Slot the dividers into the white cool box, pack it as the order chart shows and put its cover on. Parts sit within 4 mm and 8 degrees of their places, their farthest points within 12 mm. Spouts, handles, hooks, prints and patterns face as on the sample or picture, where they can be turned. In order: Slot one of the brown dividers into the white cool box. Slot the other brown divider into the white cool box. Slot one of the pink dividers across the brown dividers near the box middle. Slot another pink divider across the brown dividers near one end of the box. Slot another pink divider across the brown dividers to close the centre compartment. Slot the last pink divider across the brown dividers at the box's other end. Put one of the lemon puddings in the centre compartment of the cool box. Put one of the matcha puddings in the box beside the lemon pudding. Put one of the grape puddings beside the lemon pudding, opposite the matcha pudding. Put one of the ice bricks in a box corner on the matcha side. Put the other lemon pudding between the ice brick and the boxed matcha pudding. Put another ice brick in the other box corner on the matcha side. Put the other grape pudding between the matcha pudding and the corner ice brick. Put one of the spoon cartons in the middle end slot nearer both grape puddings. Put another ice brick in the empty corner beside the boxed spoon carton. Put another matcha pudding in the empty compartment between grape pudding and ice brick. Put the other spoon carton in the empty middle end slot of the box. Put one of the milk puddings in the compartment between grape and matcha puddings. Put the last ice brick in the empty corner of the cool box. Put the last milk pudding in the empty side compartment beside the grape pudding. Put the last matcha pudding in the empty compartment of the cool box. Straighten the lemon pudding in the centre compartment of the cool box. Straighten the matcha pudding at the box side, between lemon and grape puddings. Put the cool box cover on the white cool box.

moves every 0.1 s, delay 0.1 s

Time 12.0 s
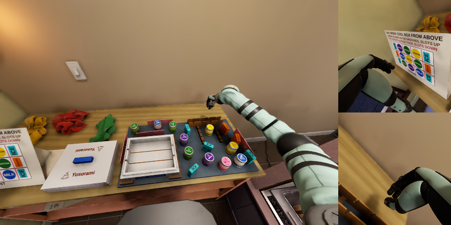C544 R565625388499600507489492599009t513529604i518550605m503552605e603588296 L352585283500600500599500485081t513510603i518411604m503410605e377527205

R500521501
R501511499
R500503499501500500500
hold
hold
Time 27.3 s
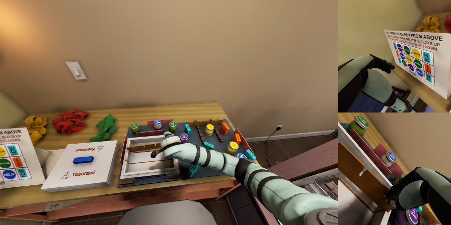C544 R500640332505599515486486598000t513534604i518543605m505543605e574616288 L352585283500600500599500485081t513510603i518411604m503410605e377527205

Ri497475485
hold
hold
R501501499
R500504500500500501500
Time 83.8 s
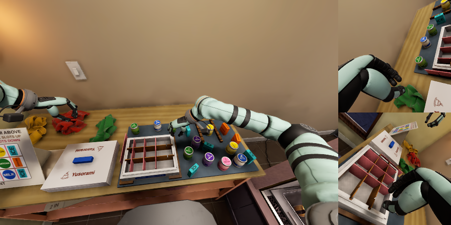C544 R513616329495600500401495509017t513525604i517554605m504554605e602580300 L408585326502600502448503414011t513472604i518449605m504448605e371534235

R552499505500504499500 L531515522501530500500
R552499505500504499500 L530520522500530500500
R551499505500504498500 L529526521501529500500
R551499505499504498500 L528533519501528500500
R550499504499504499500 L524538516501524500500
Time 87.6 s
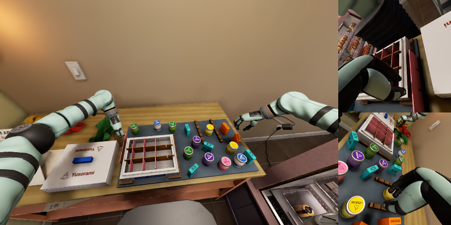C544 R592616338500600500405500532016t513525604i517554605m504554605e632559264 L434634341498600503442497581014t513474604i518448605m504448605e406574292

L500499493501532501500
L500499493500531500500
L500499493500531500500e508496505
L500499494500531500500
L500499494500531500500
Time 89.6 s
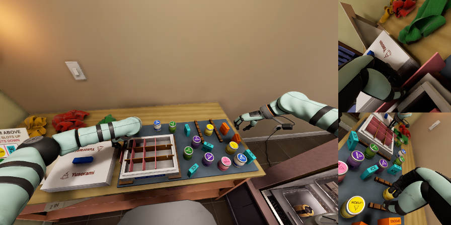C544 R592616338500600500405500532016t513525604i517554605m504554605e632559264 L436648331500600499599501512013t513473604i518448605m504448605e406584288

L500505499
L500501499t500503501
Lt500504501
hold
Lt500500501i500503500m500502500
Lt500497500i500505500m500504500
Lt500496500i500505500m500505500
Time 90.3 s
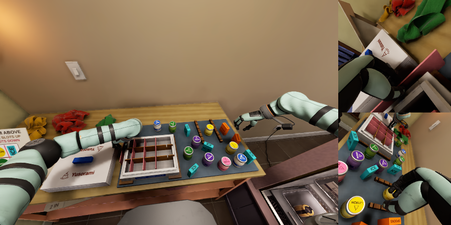C544 R592616338500600500405500532016t513525604i517554605m504554605e632559264 L436650331500600500599500512011t513471604i518448605m504448605e406586287

Lt500496500i500505500m500505500
Lt500496500i500505500m500505500
Lt500496500i500506500m500505500
Lt500499500i500503500m500501500
L499499499t501485493i499510495m500504497
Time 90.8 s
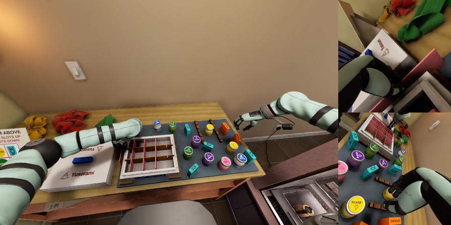C544 R592616338500600500405500532016t513525604i517554605m504554605e632559264 L436650331500600500599500512000t513468605i518455606m503455606e406586287

Lt504471484i498518490m501508495
Lt506463475i498524484m501512492
L499498499t506465477
L499492499i498525485m501512493
L500485499
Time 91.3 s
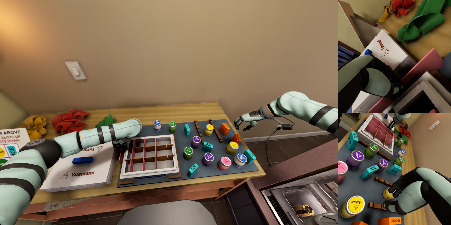C544 R592616338500600500405500532016t513525604i517554605m504554605e632559264 L436650331500600500599500512000t513465603i517456605m502455604e406586287

L501475499499500501500
L502466499
L509460498498500501500
L517457497498500502500
L527460496498500502500e522454519
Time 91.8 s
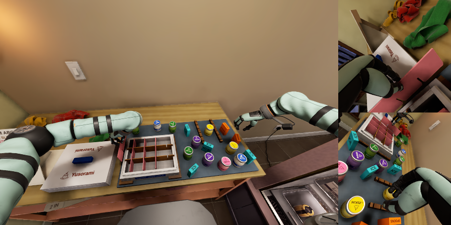C544 R592616338500600500405500532016t513525604i517554605m504554605e632559264 L438635331498600499599502511000t513465603i517456605m501456604e405572292

L536468495e532455519
L543477494499499501500
L546484493
L547490493
L548495493
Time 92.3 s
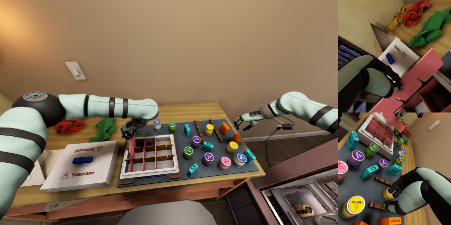C544 R592616338500600500405500532016t513525604i517554605m504554605e632559264 L458620328495600497599505512000t513464603i517456605m501456604e423552301

L548497493t505466478i498526484m503512493
L548498493
L548500493500500500500
L546503493499500500500
L539511494499500501500
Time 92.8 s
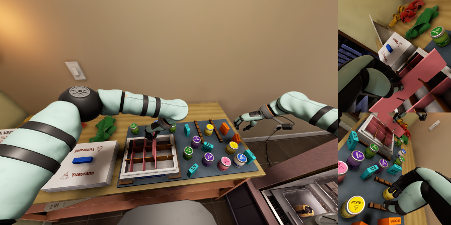C544 R591616338500600500405500532016t513525604i517554605m504554605e632559264 L485620325495600496599506512000t513465603i518456605m506455604e448551304

L528519496498500502500
L515520498498500502500
L504516499499500501500
L499508499
L498501498500501500500
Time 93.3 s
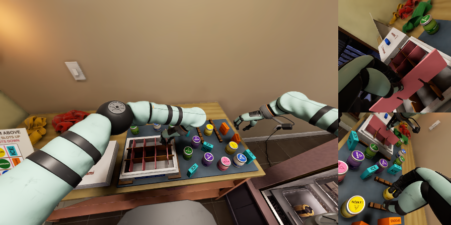C544 R591616338500600500405500532016t513525604i517554605m504554605e631559264 L499629324491599492599510512000t513465603i518456605m506455605e465560300

L498499498
hold
hold
hold
L499500499500499501500
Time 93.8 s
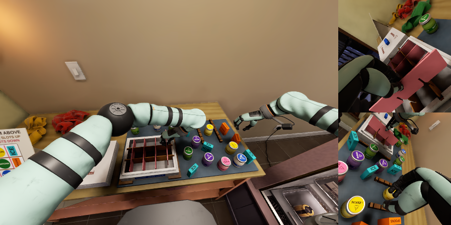C544 R591616338500600500405500532016t513525604i517554605m504554605e632559264 L499629324491599492599510512000t513465603i518456605m506455605e465560300

L500501499500497503500
L501502499500497503500
L500504499
L499504499t506466478
L499504499
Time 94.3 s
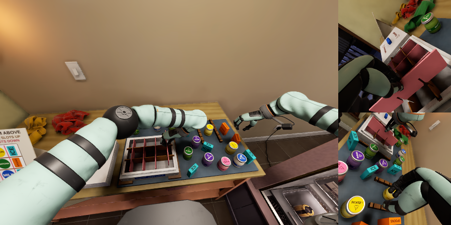C544 R591616338500600500405500532016t513525604i517554605m504554605e631559264 L499631324487599492598514515000t513465603i518456605m506455605e468562299

L499504499
L499504499
L499504499
L499502499501500500500
L499501500
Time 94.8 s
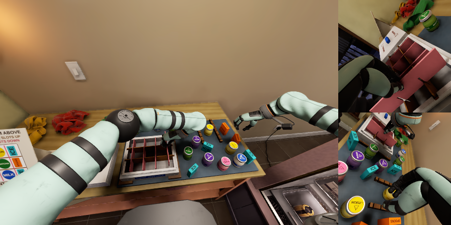C544 R591616338500600500405500532016t513525604i517554605m504554605e632559264 L499634324488599492598514515000t513465603i518456605m506455604e469565298

L499501500502500500500
L499502498504500500500
L499503497504500500500
L499503497503500500500
L499503497502500500500
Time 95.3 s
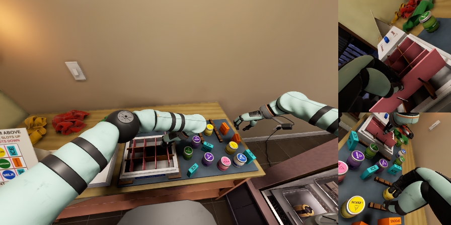C544 R591616338500600500405500532016t513525604i517554605m504554605e631559264 L499636324487599496598513516000t513465603i518456605m506455604e469565298

L499504498
L499505498
L499505498
L499504499
L499504499t506466478m498514492e501510498
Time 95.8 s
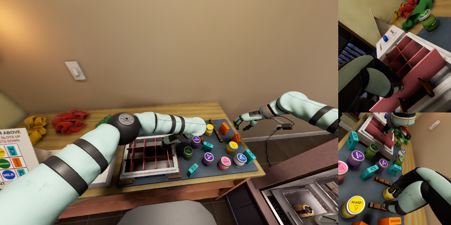C544 R591616338500600500405500532016t513525604i517554605m504554605e632559264 L499638324487599498598513516000t514465603i518456605m506455604e469568298

L499505498e500511497
L498505498e501509497
L498504499m499513493e502508497
L499505498e502510497
L499506498
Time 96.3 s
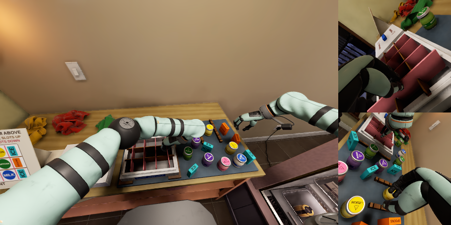C544 R591616338500600500405500532016t513525604i517554605m504554605e631560264 L499641324487599498598513516000t514465603i518456605m505455604e468572297

L499507498
L499506499m498514492
L499505499
L499504499
L499503499m500513492
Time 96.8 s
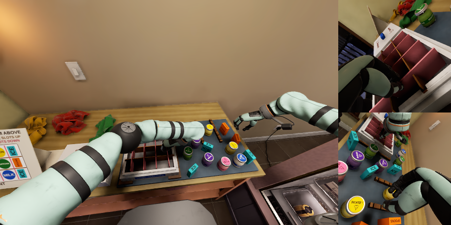C544 R591616338500600500405500532016t513525604i517554605m504554605e631560264 L499645324487599498598513516000t514465603i518456605m505456605e469576296

L499502499
L499501498m501512493
L499501498m502511494
hold
hold
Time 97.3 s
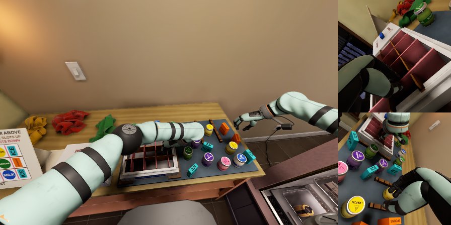C544 R591616338500600500405500532016t513525604i517554605m504554605e632560264 L499646324487599498598513516000t513465603i518456605m502456605e470577295

R498495494500502500500t500494500i500506500m500506500 L499500498t503481491i499514493m500505497
R498494489500505500500t500488500i500512500m500512500 L499499499t499500500i500501500m498501500
R498507486500507499500t500484500i500516500m500516500 L499498498t500501500i501499500m498500500
R498524486500507500500t500485500i500515500m500515500 Lt501502500i502499500m499499500
R499533490 L499498498t501501499i501498499m499498499
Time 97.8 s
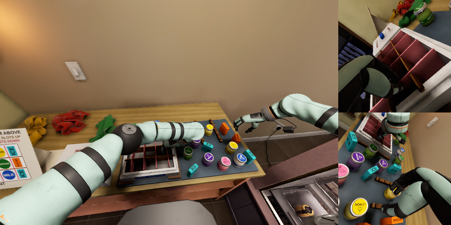C544 R591617334500600499408501538037t513515605i518564605m504564605e633556260 L499646324487599498598513516000t512467604i517454606m501454605e469576295

R499534495501502500500t500494500 Lt500502499i500498499m499497499
R499526498 Lt500507500i500492500m500493500
R499517498 L499495499t500508501i500494501m501494501
R499508498 L498488499t500505501
L497479499500500498500m502498500
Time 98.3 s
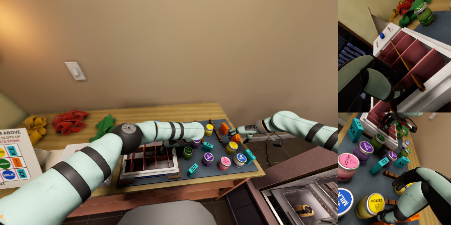C544 R591633332500600500409500542057t512504605i518574605m504574605e633564259 L499645324487599498598513516012t513473604i518448605m501448605e469576296

L495468498501497497500
L491458498501493496500
L482456498501485493500
L473458497502477492500
L466466496502472493500
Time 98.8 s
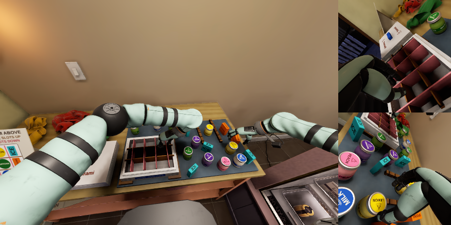C544 R591634332500600500409500542057t512504605i518574605m504574605e633565259 L494625323497600500595503532015t513475604i518447606m503446605e453555303

L463475496502468493500
L462484495503467494500
L462489495503467496500
L463493496503467497500
L464495496503467498500
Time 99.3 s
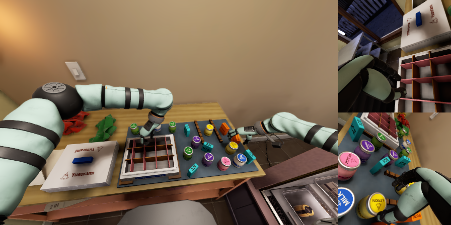C544 R591634332500600500409500542057t512504605i518574605m504574605e633564259 L477616322506600507565491575015t513475604i518447606m503446605e431548303

L464497495503467499500
L464498495503467499500
L464499496502468499500
L464499496502468500500
L464499496501468500500
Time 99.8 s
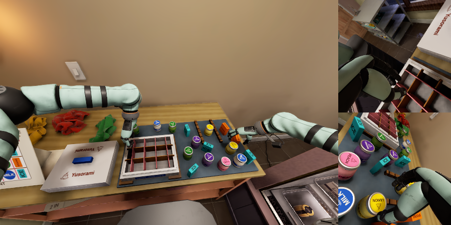C544 R591634332500600500409500542057t512504605i518574605m504574605e633565259 L455614320501599516502484599015t513475604i518447606m503446605e403545292

L464499496501468500500
L464499496500468500500e470495475
L465499496500468500500e473494474
L465499497500468500500
L464499497499468500500
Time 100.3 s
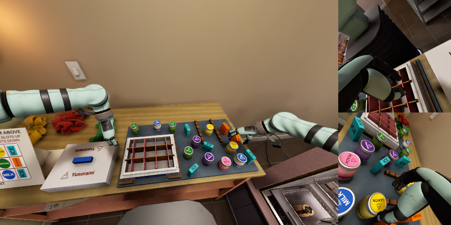C544 R591634332500600500409500542057t512504605i518574605m504574605e633564259 L438614318491599515449483584015t513475604i518447606m503446605e389543280

L464500496499468499500
L464499497499468498500
L464499497499468498500
L464500497499468498500
L464500497499468497500e488495473
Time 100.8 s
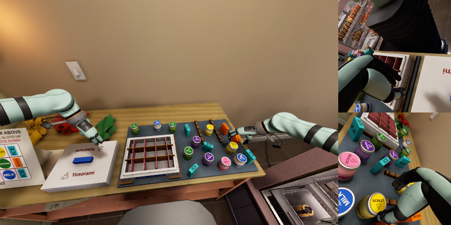C544 R591634332500600500409500542057t512504605i518574605m504574605e633565259 L418615317487599506409486538015t513475604i518447606m503446605e377543264

L464499497499468496500
L465499497500468496500
L465500496501468496500
L466500496501471496500
L470499496502475495500
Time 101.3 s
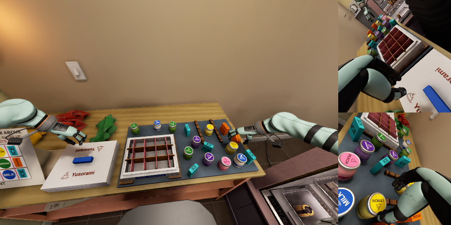C544 R591634332500600500409500542057t512504605i518574605m504574605e634565259 L398615315494600498403493478015t513475604i518447606m503446605e371541247

L478499497502480496500
L486499498502487497500
L494499499501494499500
hold
L500499499500500500500
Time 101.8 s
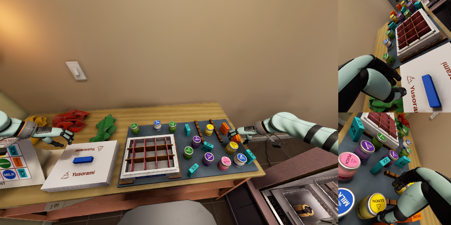C544 R592634332500600500409500542057t512504605i518574605m504574605e634565260 L388615315500600500415500448015t513475604i518447606m503446605e369540239

hold
hold
R500503498
R500509498
R500515499
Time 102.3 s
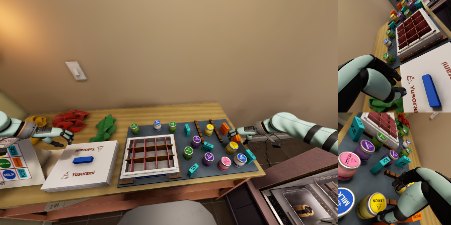C544 R592634332500600500409500542057t512504605i518574605m504574605e634565260 L388616314500600500415500448015t513475604i518447606m503446605e369540239

R501518499
R501516499
R500512498
R500509498
R500506499
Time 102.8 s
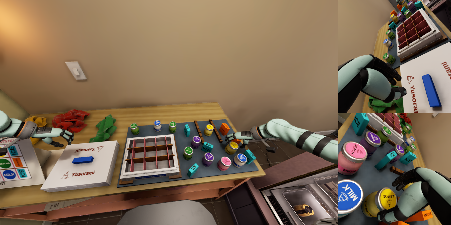C544 R592643332500600500409500542057t512504605i518574605m504574605e632572260 L388616314500600500415500448015t513475604i518447606m503446605e369540239

R500503499
hold
hold
hold
Rt500505500i500495500m500495500
hold
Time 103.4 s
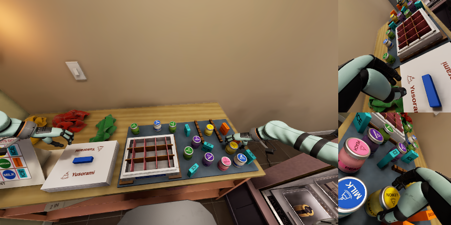C544 R592646332500600500409500542057t512504605i518574605m504574605e632573260 L388616314500600500415500448015t513475604i518447606m503446605e369540239

Ri500495500m500495500
Rt500504500i500495500m500495500
Rt500504500i500495500m500495500
Rt500504500i501500500m500499500
Rt500505500i500498500m500499500
Rt501513499i500492499m500496499
Rt502521496i499486498m500493498
Rt502522496i499486498m500492498
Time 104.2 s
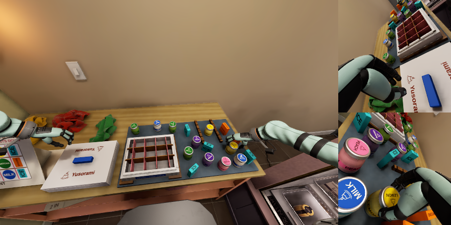C544 R592645332500600500409500542044t513510605i518567605m504567606e632573260 L388616314500600500415500448015t513475604i518447606m503446605e369540239

R500495500t501523495i499484497m500491498
R500488500
R498477499500499500500m500491498
R495467498499498500500
R486462498500495500500
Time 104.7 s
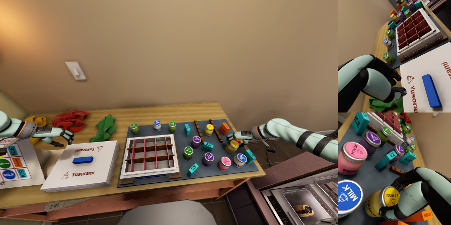C544 R591639332500600500409500541042t513512605i517566605m503567605e633567260 L388615314500600500415500448015t513475604i518447606m503446605e369540239

R473462497500490500500
R461469496500486500500
R454481495500484501500
R450490495500482501500
R448495495500482500500
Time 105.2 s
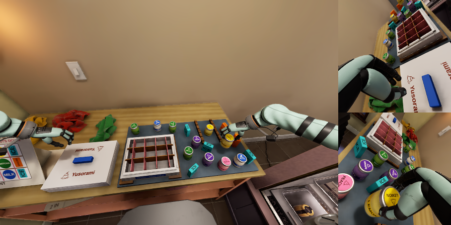C544 R575625330500600500403500523042t513512605i517566605m503567605e632565265 L388616314500600500415500448015t513475604i518447606m503446605e369540239

R448497495500482500500
R448498495500481501500
R448498494500481501500
R448497494500482501500
R449497495500482501500
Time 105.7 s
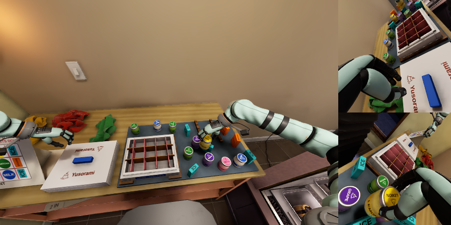C544 R546624328500600500401500487042t513512605i517566605m503567605e620577283 L388616314500600500415500448015t513475604i518447606m503446605e369540239

R449498495500482500500
R449498494500482500500
R449497494500481501500
R449497494500481501500
R449497495501482501500
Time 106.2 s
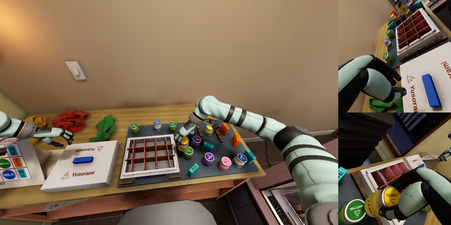C544 R518624325501600499412500453042t513512605i517566605m503567605e598583301 L388616314500600500415500448015t513475604i518447606m503446605e370540239

R449497495501482501500
R449498494500482501500
R452498494500483501500
R456497495501484500500
R465498496501487500500
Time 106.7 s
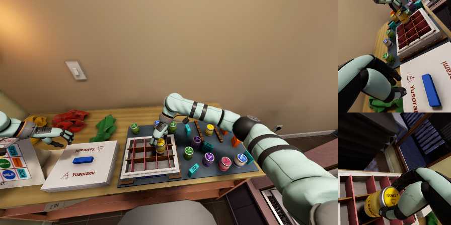C544 R489624322500600499434499425042t513512605i517566605m503567605e568583311 L388616314500600500415500448015t513475604i518447606m503446605e370540239

R478500497501492501500
R490500498501496501500
hold
hold
R501498499
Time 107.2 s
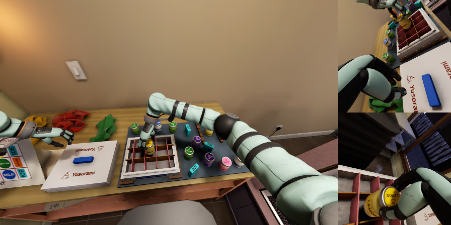C544 R478625321500600500445500416042t513512605i517566605m503567605e554582312 L388616314500600500415500448015t513475604i518447606m503446605e370540239

hold
R501500499
R502503499500500501500
R502507499
R502509499
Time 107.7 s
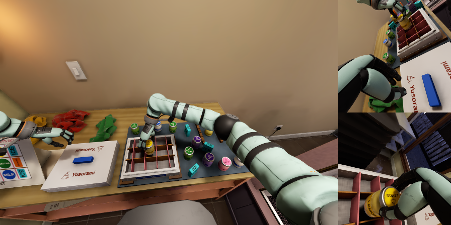C544 R478626321500600500445500416042t513512605i517566605m503567605e554582312 L388616314501600500415500448015t513475604i518447606m503446605e370540239

R502510498
R501513498
R501515499t500522495m501491498
R501515499
R501514499
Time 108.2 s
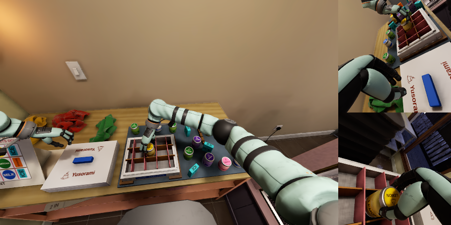C544 R478634321500600500445499416042t512512604i517566605m503567605e553587310 L388616314500600500415500448015t513475604i518447606m503446605e370540239

R501511499
R502508499
R502505498
R501502498
R500500499
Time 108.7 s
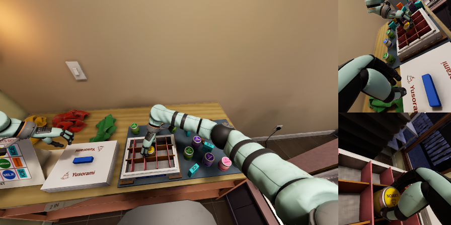C544 R478641321500600500445500416042t511512604i518566605m504567605e552590308 L388616314500600500415500448015t513475604i518447606m503446605e370540239

R501500499t503523495
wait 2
Rt502517497i500489498m500493499
Rt501506500i500496500m500498500
R501499499t500499500i500501500m500501500
Rt500499500
Rt500499500i500502500m500502500
R502496500t500498500i500502500m500503500
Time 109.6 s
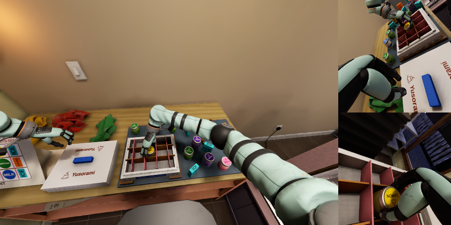C544 R478641321499600500445500416046t511509604i518567605m504568605e552591308 L388616314500600500415500448015t513475604i518447606m503446605e370540239

R502489499t500495500i500506500m500506500
R503482499500502500500t501495500i500506500m500506500
R513476499500508500500t501497500m500503500
R525475500500514500500m500501500
R535483500500519500500t501500500
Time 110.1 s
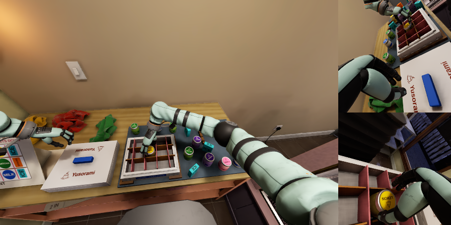C544 R480635321500600500441500420057t512504604i518573605m504574605e557588310 L388616314501600500415500448015t513475604i518447606m503446605e370540239

R540493500500522500500
R541498500499523501500
R540499500499524501500
R540499500500523500500
R540499500500523500500
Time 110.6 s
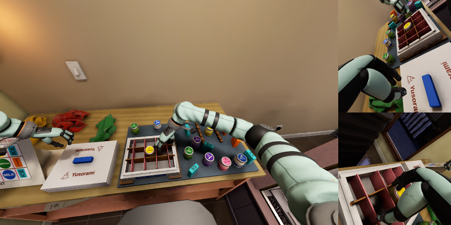C544 R500630322499600500413499451057t512504604i518574605m504574605e585589305 L388616314500600500415500448015t513475604i518447606m503446605e370540239

R541499500499523500500
R540499500499523500500
R538500501500522500500
R533501501500519500500
R523505500499513499500
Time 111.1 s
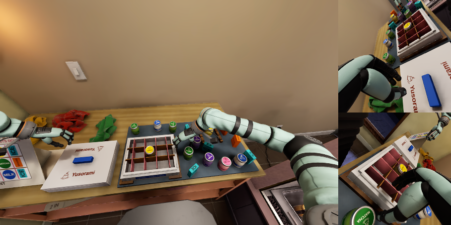C544 R522631323499600501400499493057t512504604i518574605m504574605e609586292 L388616314501600500415500448015t513475604i518447606m503446605e369540239

R513509500499507499500
R506506499500503500500
hold
hold
hold
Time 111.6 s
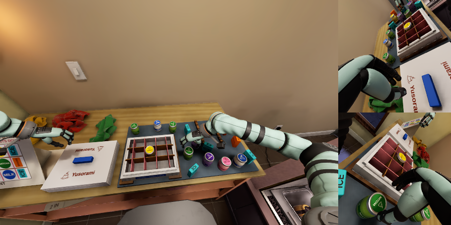C544 R529634323500600500400500507057t512504604i518574605m504574605e614585286 L388616314500600500415500448015t513475604i518447606m503446605e370540239

hold
hold
R502499500
hold
R501499499
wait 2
R500504499
